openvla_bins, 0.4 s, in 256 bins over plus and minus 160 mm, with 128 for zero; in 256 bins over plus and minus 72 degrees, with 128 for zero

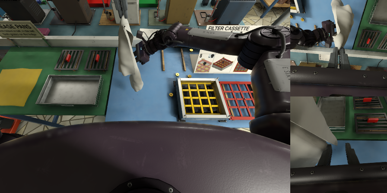R -93 -199 614, -82 32 48, -10 -90 42, 32. L -68 -260 337, 1 17 99, -100 0 1, 4. Base. Camera 668, 0 -42 -91

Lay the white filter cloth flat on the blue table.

118 136 143 128 128 128 73 128 128 128 128 128 128 12 128 128 128
